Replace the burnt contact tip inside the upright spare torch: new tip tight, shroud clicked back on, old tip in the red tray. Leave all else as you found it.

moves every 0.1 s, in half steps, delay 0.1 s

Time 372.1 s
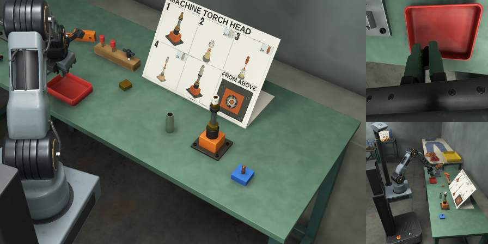C546 R408796596498594534589517457010e411691517

hold
hold
R507518509
R514540515500502500500
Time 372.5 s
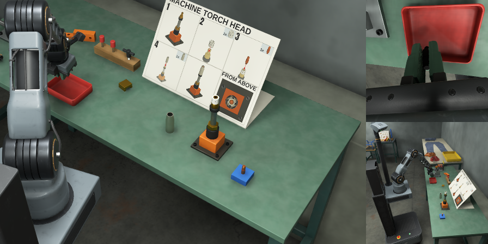C546 R408798596498594534589517457010e412692518

R514558515
R509560509500504500500
R504548504
R500530502502500500510
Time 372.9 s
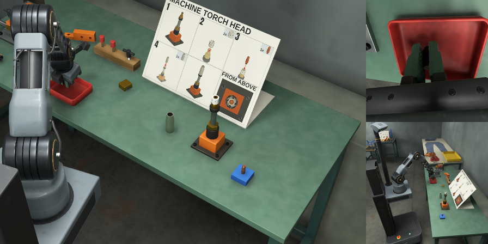C546 R410810599499594534588517455010e412699524

R500514500502500500509
R500504500500500500500
hold
hold
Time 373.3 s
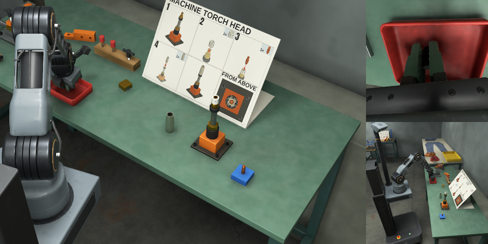C546 R410812599499594534588517456015e412702526

hold
hold
hold
R500474500
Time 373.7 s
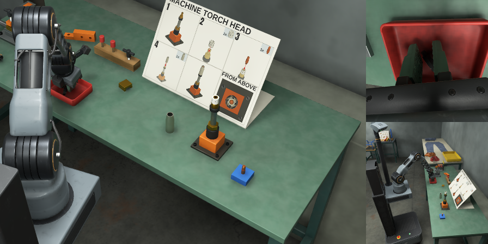C546 R410812599499594534588517456019e412702526

R502446500
R509426493
R521424486
R543430471498504502500
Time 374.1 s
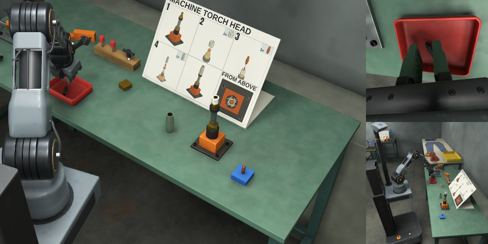C546 R412800598499594534588517456019e413696521

R566438455496512504500
R581440445495522507500
R588440440493530509500
R590442438491534511500
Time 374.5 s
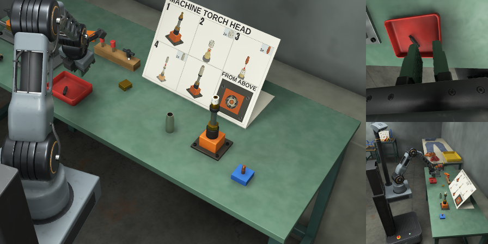C546 R426786588499595532581519445019e418685510

R592442436489536511521
R592440436489536511500
R592440438491536509500
R594444436491538507500
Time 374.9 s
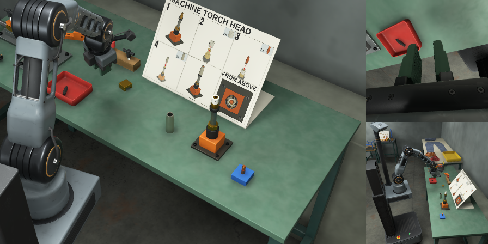C546 R446773574499596526563521425026e424678497

R596448435489538507500
R598452435489536507500
R597456433491536507500
R599458433491538507500
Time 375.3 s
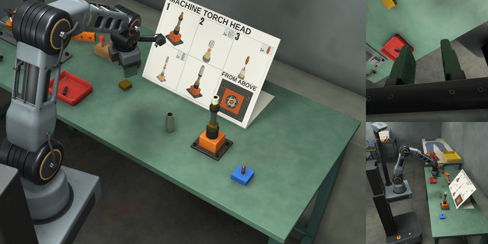C546 R467762561499598520539519410040e428674487

R601464431490538505500
R603470431490536505500
R605474430490536505500
R605480430490538503500
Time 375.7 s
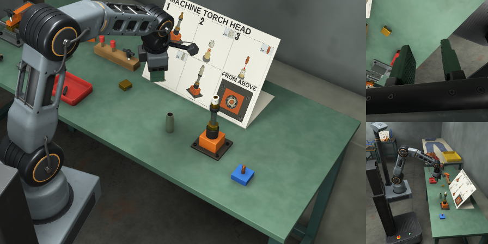C546 R488754546499599514512514402040e433674483

R605484428490538503500
R605490428490538503500
R607496428490538501500
R607500428490536501500
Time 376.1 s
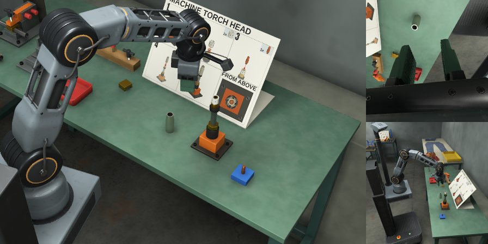C546 R511751531499600508484508402040e442677482

R607502428490536501500
R607504428492534499500
R605508430492528499500
R592522438494518499500
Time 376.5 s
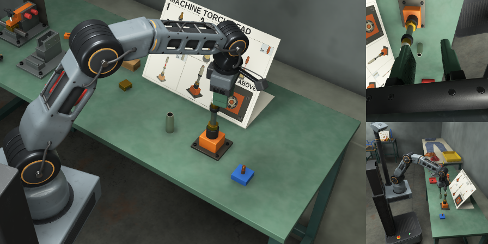C546 R533751515500600502460502408040e455683482

R575542450
R554566464
R536588476
R519610488
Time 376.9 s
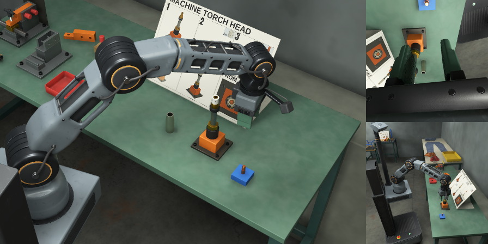C546 R548762506500600500455500411040e468693481

R506622497
R500624502
R500618502
R500596500
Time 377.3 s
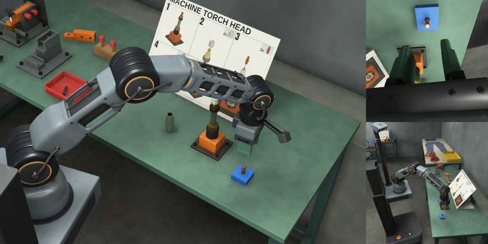C546 R549787505500600500455500411040e475701482

R498568500
R498536500
hold
hold
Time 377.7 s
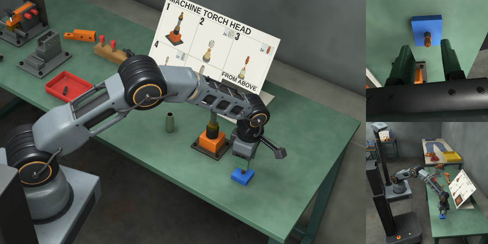C546 R549800505500600500455500411040e479708483

hold
R500524500500510500480
R500548500502518500500
R500554498500518500500
R500544498500512500500
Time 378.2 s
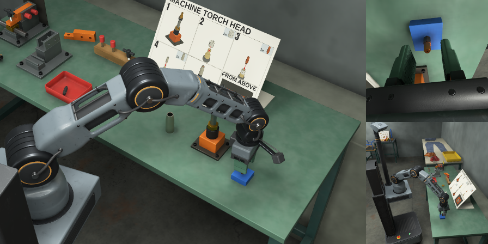C546 R549805505500600500449500414040e480710484

R500524500500506500500
R500508500
hold
R498500500500500500480
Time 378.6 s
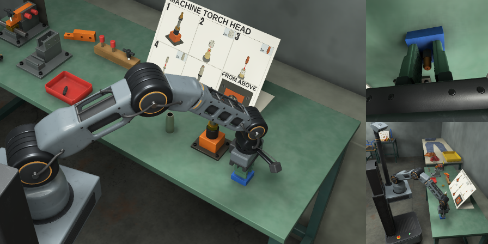C546 R549811505500600500444500417020e482714484

hold
hold
hold
hold
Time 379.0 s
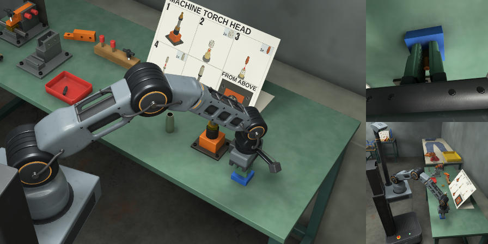C546 R549811505500600500444500417010e482714484

hold
R500486500
R500468500500498500500
R500442500500488500500
R500420500500476500500
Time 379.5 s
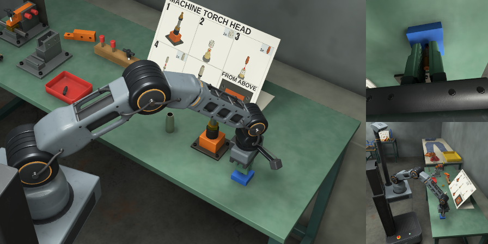C546 R549806505500600500446500416010e481712484

R502396500500466500500
R500380500500458500500
R498372502500454500500
R495372507500454502500
